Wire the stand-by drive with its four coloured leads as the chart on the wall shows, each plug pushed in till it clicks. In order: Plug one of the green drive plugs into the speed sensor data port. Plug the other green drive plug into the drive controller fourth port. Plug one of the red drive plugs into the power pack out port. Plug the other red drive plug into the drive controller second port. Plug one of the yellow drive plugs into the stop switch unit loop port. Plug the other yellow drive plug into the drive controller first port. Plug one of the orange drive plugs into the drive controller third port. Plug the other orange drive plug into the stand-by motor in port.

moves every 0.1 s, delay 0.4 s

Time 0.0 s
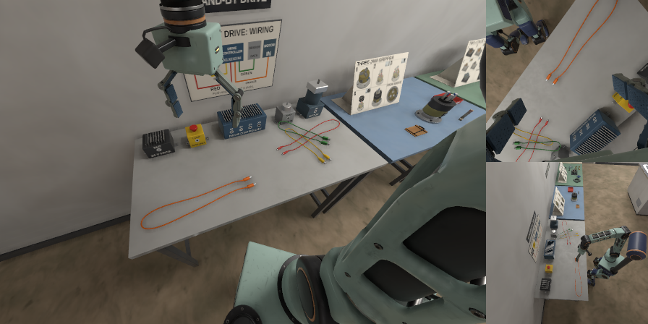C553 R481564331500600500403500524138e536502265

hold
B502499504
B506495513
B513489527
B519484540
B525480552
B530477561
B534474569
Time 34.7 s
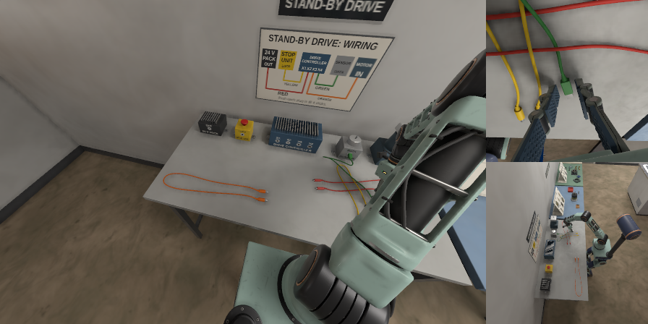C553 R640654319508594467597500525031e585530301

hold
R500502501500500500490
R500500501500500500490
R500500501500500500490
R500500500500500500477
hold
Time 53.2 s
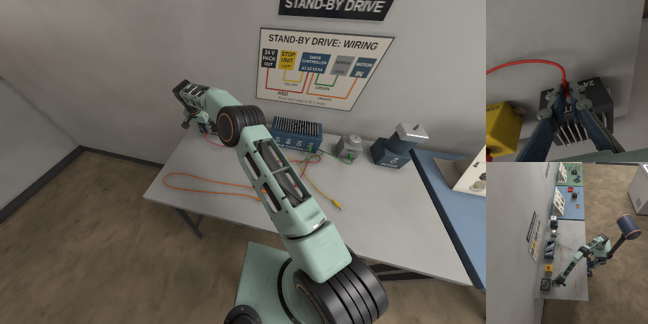C553 R455646417508594533403500524011e501565326

R508499515
R508499514
hold
hold
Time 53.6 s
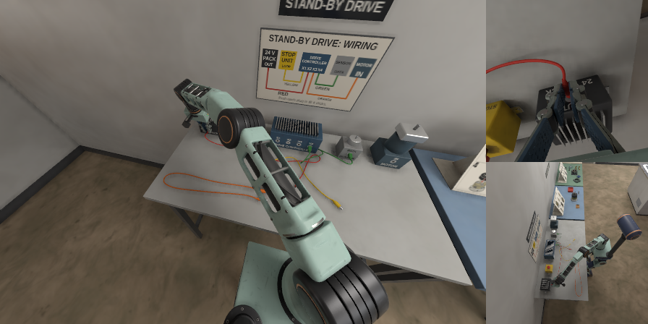C552 R455646420508594534403499525011e501566327

R505500508503500499500
R503500503501500499500
R502501500
R501501498
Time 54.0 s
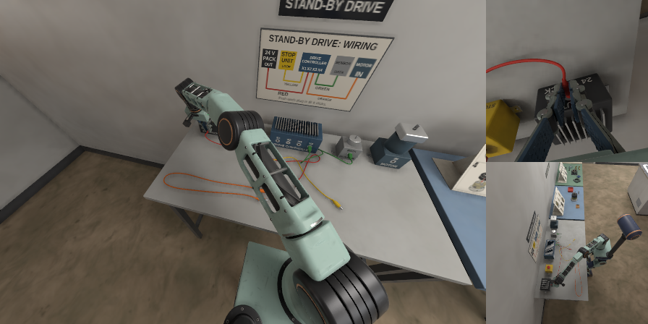C552 R455646421507594533403499525011e501569327

R501501498
hold
hold
R502501499499500499520
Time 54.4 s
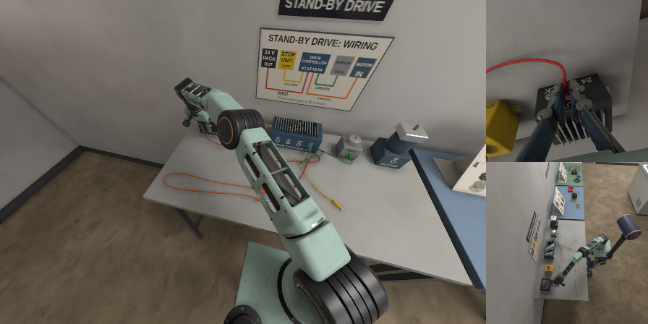C553 R455646420507594533403499524011e501567326

R502501500
hold
hold
hold
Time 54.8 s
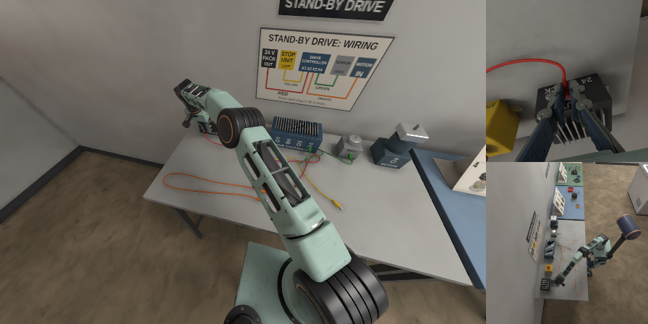C553 R455646419508594534403499524011e501566326

hold
hold
R499486497500499500500
R500474493500497500500
R509471487500490500500
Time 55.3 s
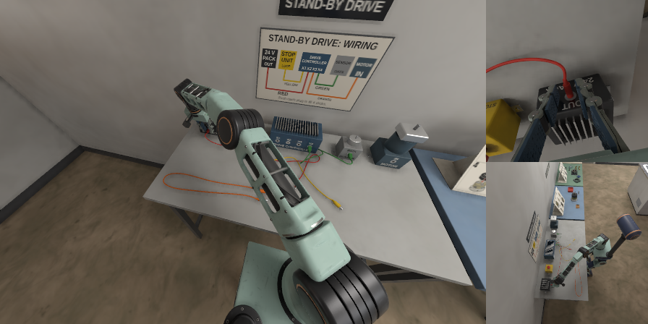C553 R455646419508594533403500524031e500567326

R519479482499482500500
R528486478499476501500
R531494476499474501500e551457492
R533498476499474500500e551467493
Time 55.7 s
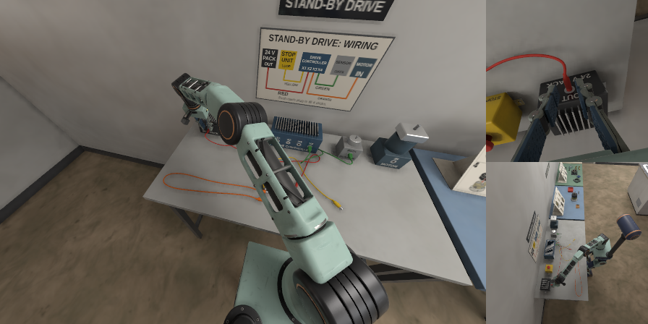C552 R455639417507594534402500521031e502562325

R533499477498474500500
R532499477498473500500
R532499477499474499500
R533499477499474499500
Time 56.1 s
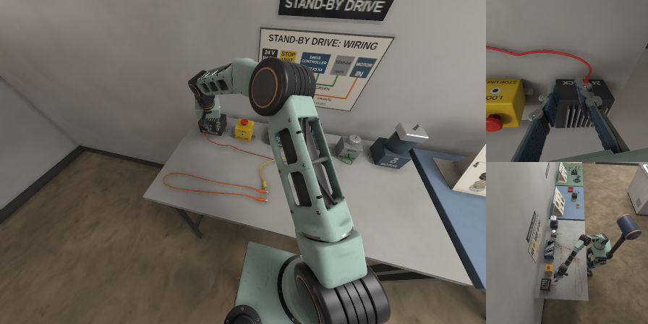C552 R467634408495594534401500486031e519540321

R533499477498474500500
R534499478498473500500
R534500478499473499500
R533501477499474499500
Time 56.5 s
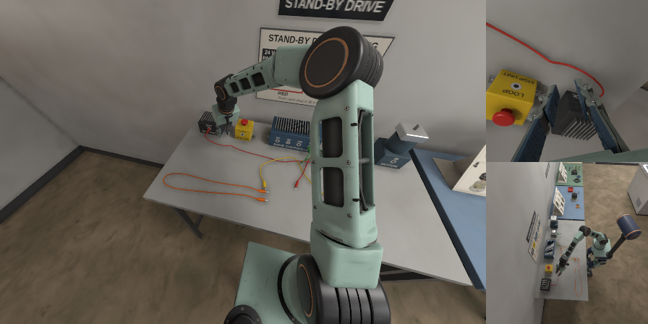C553 R481634398484594529414501449031e540530317

R533501477498474499500
R533501478499474499500
R534502477499473499500
R534502477499474499500e538514492
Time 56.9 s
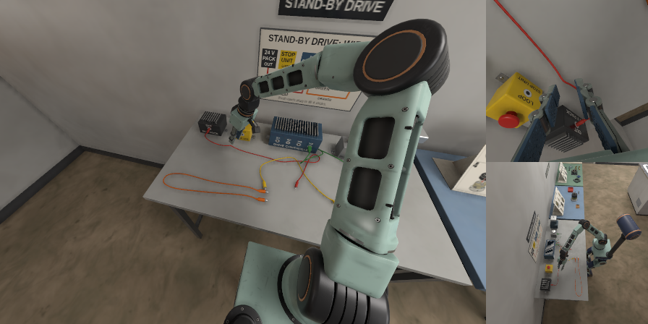C553 R496634388475595520441501419031e559528313

R533502478499474499500
R533503478499474499500
R533505477499474499500
R534506477500473499500
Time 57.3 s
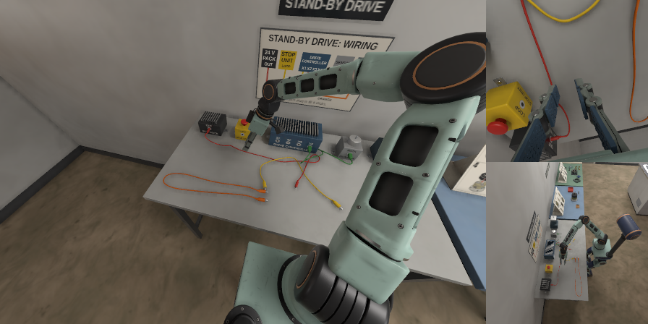C553 R510635377471595508477501403031e576531309

R534506477500473499500
R533506477500474499500
R533507477500474499500
R533508477500473499500
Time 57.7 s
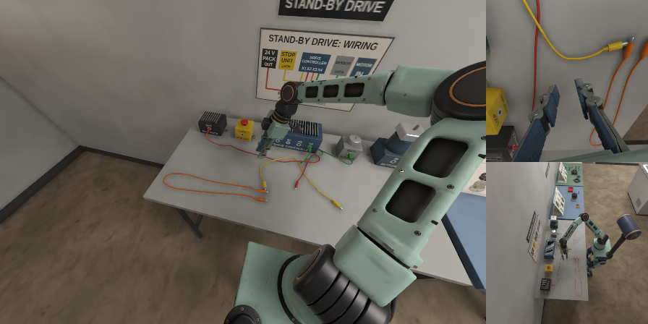C553 R525636367472596496516500401031e590536304

R532509478500474499500e517511490
R532510478501474498500e517510488
R532509478501475498500
R528507481500477499500
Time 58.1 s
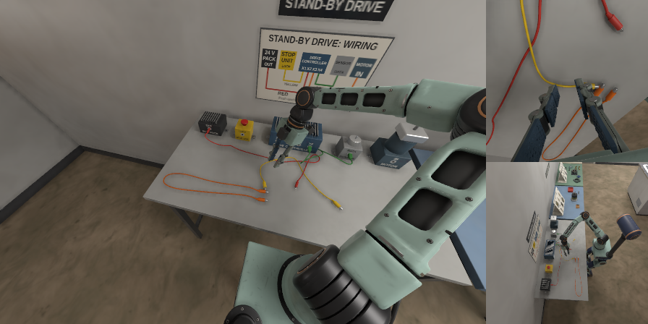C553 R539639357476596486553501415031e599541299

R523506485500481499500
R515504490500488499500
R509502493500493499500
R504501497
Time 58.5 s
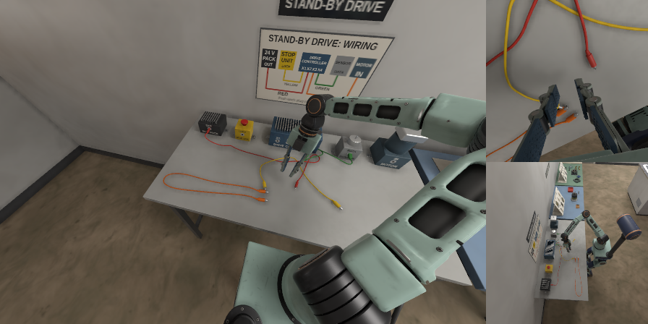C553 R553643348484597479581500442031e607545294

R501501499500499500500
hold
R500500500
R501501500
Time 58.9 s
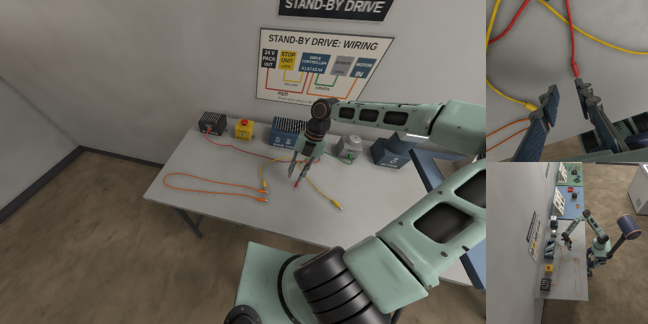C553 R559644344489597477590500456031e609546290

R508509499500499500500
R515518499500497500500
R513524499
R508525499500499500500
R503520499e504512504
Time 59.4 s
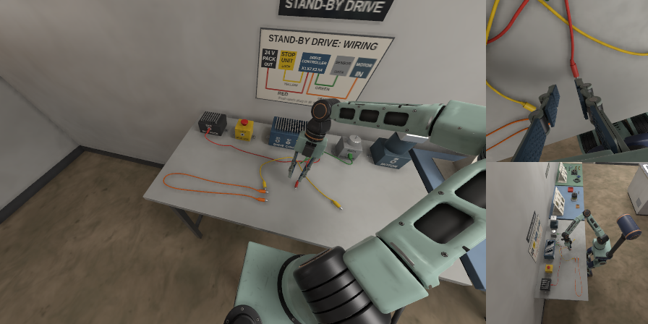C553 R559644344489597477590500456031e610546290

R501513500e503509503
hold
hold
hold
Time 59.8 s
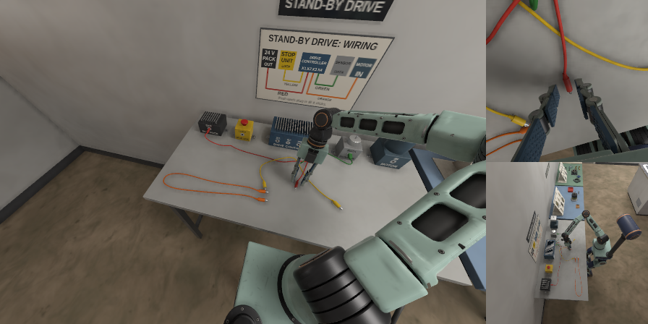C553 R564654343489596476591500459031e612551291

R500501501500499500469
R500500501
hold
hold
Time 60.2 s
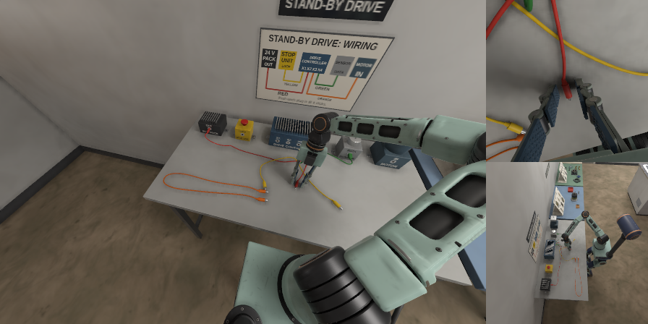C552 R565656343489597476591500459031e613553292

hold
hold
hold
R500486500500504500500
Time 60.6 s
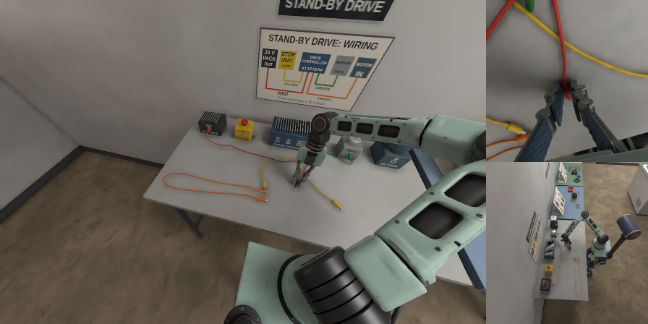C553 R565657343490597476592500460012e613553292

R500472501500508500500
R501470504500515500500
R502475508500523500500
R502481510499526501500
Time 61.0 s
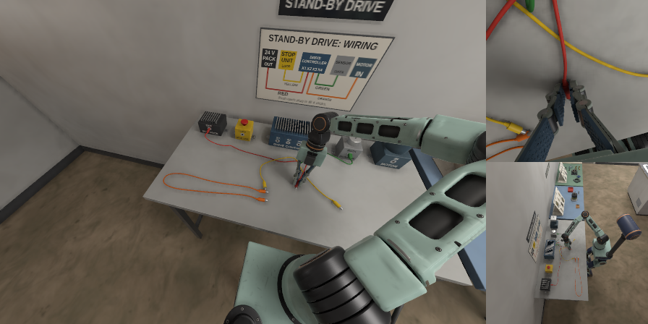C553 R565656343490597476592500460011e613553292

R501487510499526501500e499492491
R501491511500526500500e499493492
R502493512500527500500
R502494511500526500500
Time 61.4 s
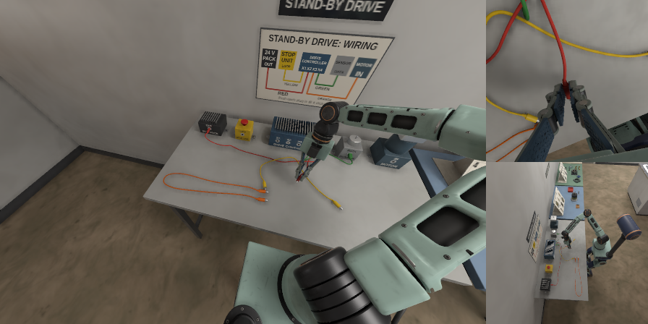C553 R565645345485597480580500440011e611545286

R502495511500526501500
R501496511500526501500
R502497511500526500500
R502497511500526500500
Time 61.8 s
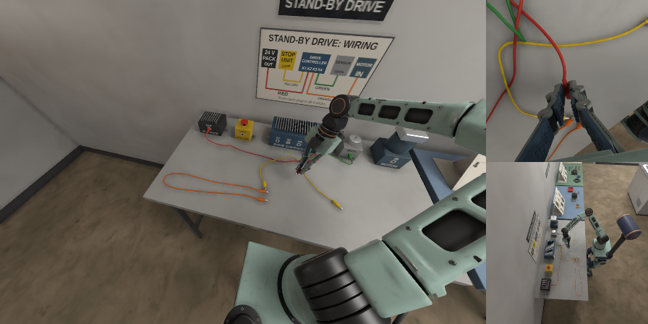C553 R565640350478597487551500414011e610541283

R502497511500526500500
R502498511500527500500
R501498511500527500500
R502498511500526500500e489488498
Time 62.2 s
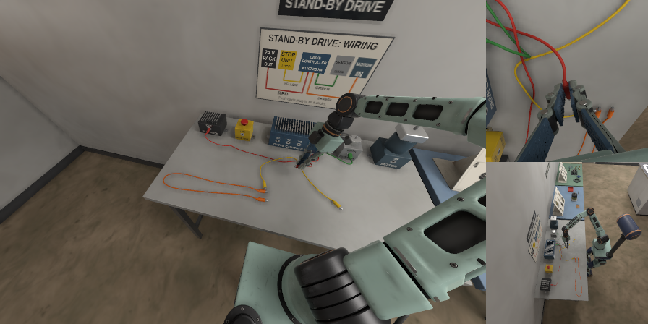C553 R566639354474596496514500401011e608536280

R502499511500526500500
R502500511500526500500
R501499511500526501500
R502500510500526500500
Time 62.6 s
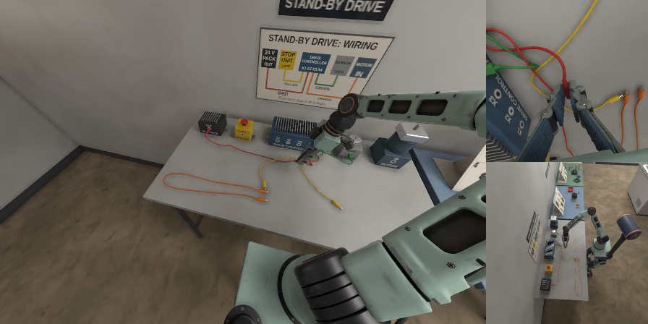C553 R567638359475597507474500403011e603530279

R502500510500526500500
R502501511500526500500
R502501510500526500500
R502502510500526500500
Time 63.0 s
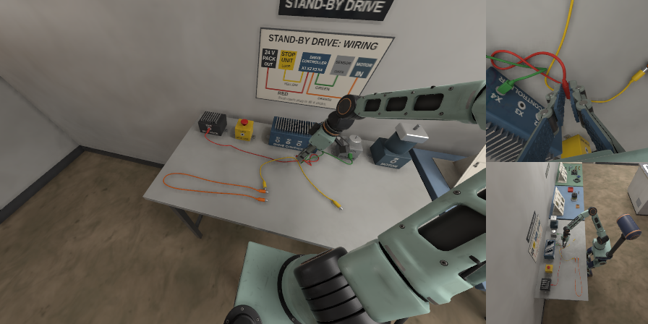C553 R567638364479596516439500421011e597525279

R502502510500526500500
R502502510500527500500
R502501510499527500500e477494512
R501501510499526500500e479496513
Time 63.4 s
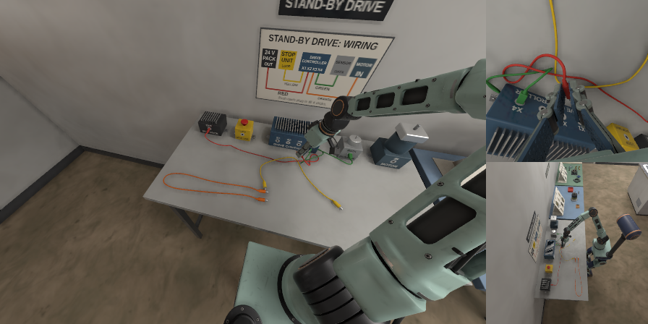C553 R568638369487596523413500451011e587519282

R502502509500524500500e479497512
R502502507500520499500e482498510
R501501505500515499500
R501500504500510500500
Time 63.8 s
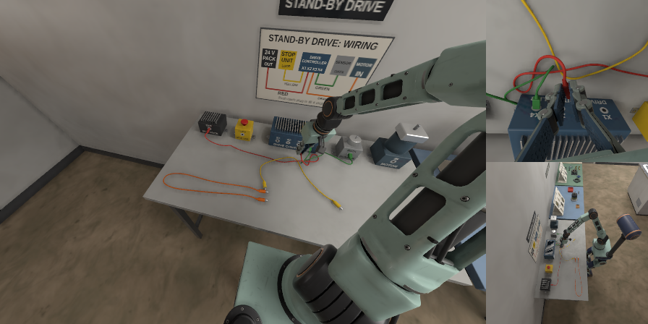C553 R569639373496596526401499489011e577516287

R500500503500506500500
R500500501
R500500500500501500500
hold
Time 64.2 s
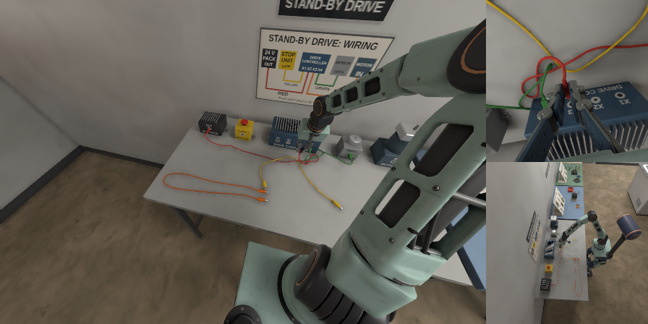C553 R570639376505596526402500519011e570516292

hold
R489502504
R479505510
R474511515
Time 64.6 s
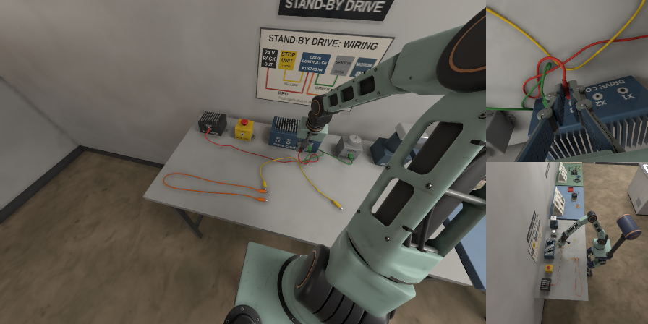C553 R570639377506596526403500525011e569516293

R476516516
R484515514
R492511512
R498506510
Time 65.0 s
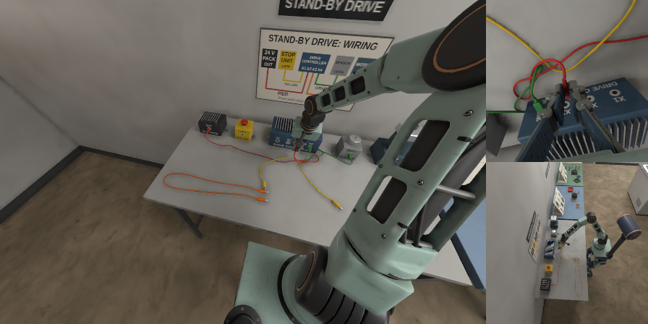C553 R565641380506596526403500525011e567516295

R501502510
R502500509
R502499509
R502499509501500500500
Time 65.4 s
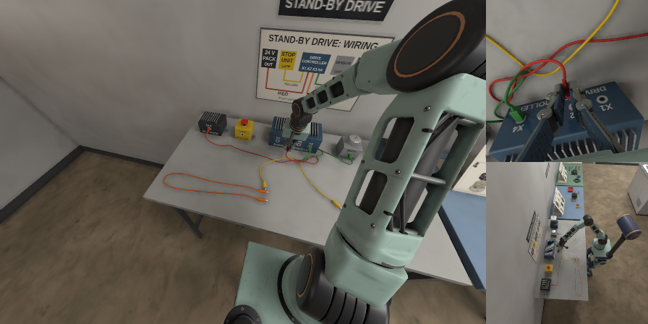C553 R559647386507596525403500525011e564521303

R502499509502500500500
R502499510503500500500
R502498512503500499500
R503498514503500499500
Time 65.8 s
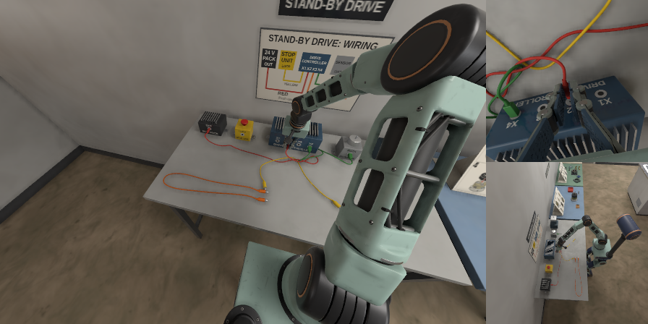C553 R559646390506596526403500525011e564523306

R503498516504500500500
R503498513
hold
hold
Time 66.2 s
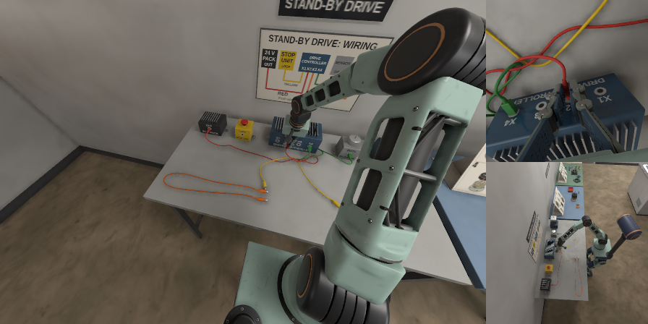C552 R560647392507596526403500525011e564524307

R502499507502500500500
R501500502500500500500
R500500499
R500501497
hold
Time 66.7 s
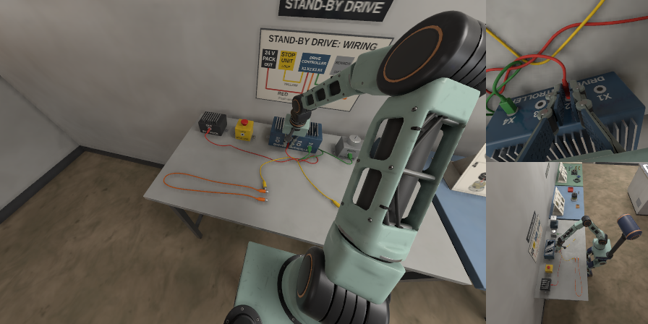C552 R560646393506596526403500525011e565525308

hold
R500501499499500500520
R500501500
hold
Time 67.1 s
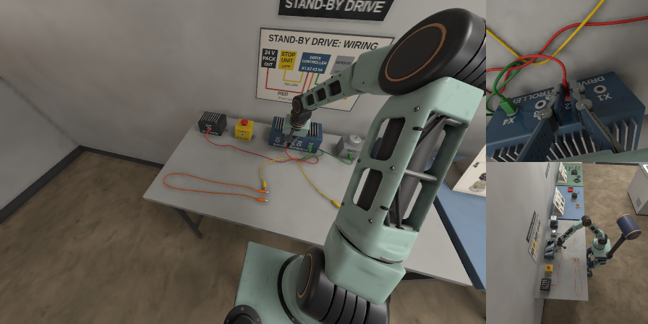C553 R560647392506596526403500525011e564524306

hold
hold
hold
hold
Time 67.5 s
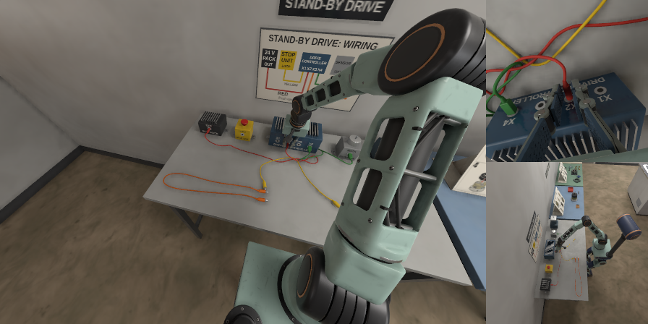C553 R560647392506596526403500525023e565524307

R500485497500498500500
R498472494500494500500
R495471490500486500500
R493481488500478500500
R492489487501473500500e521496482
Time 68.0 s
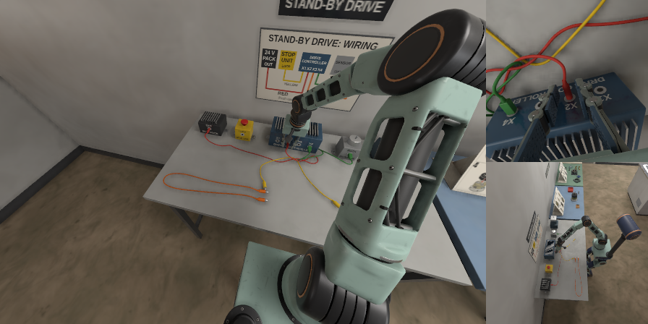C553 R560647392506596526403500525031e565524307

R491495487501473500500e523500486
R490498487501472500500
R490499488500473501500
R491499488500473501500
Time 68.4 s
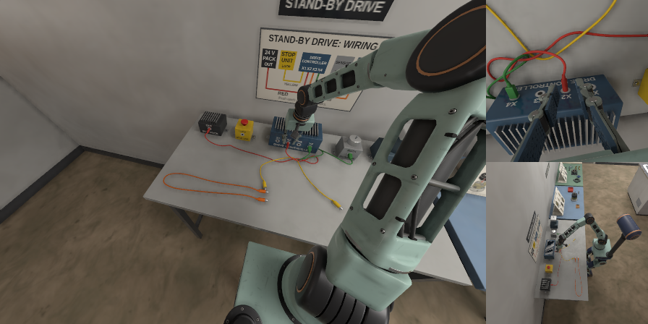C553 R558636388501596527400500505031e568519298

R492499488501472500500
R491499487501472500500
R491499487500472501500
R491500488500473501500
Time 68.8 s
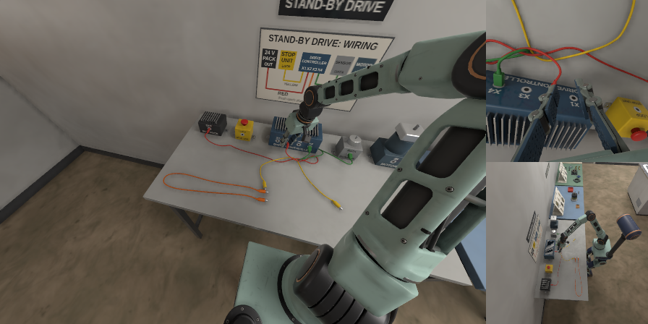C553 R554635382490596526407500465031e577519293

R491500488500473501500
R491500487500472501500
R492500487500472501500
R492500487501473501500e517518503
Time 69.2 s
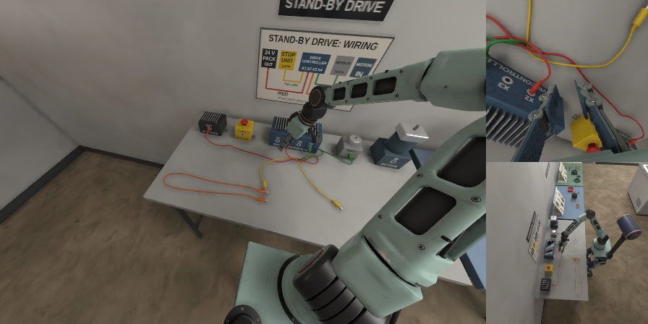C553 R550635377481596522426501433031e587523291

R491501487501472500500e515518505
R491501487500473500500
R490502487500472501500
R491502487500472501500
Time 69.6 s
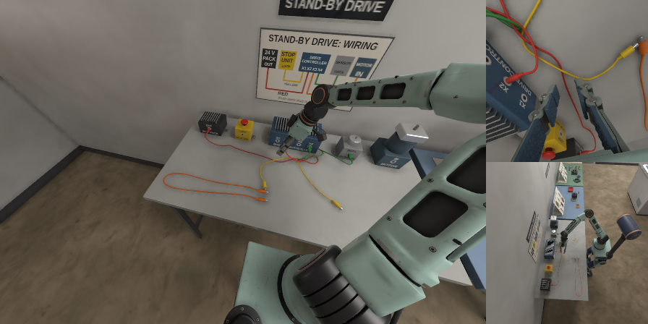C553 R546635371472595510464500407031e595530291

R492502487500473500500
R491503487499473500500
R491504487499473500500
R491504488500473501500
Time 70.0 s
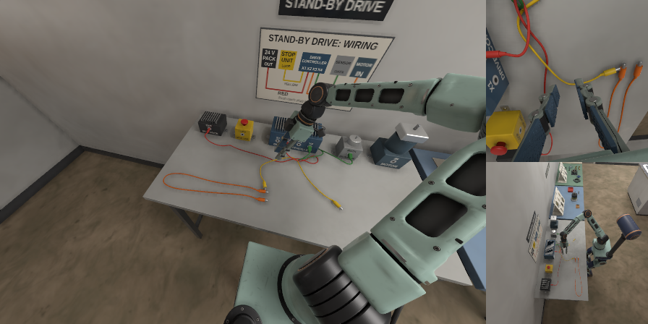C553 R542635365469595499505500400031e600537293

R492504487500473501500
R492505486500472500500e498514515
R492505487500473500500
R491507487499473500500
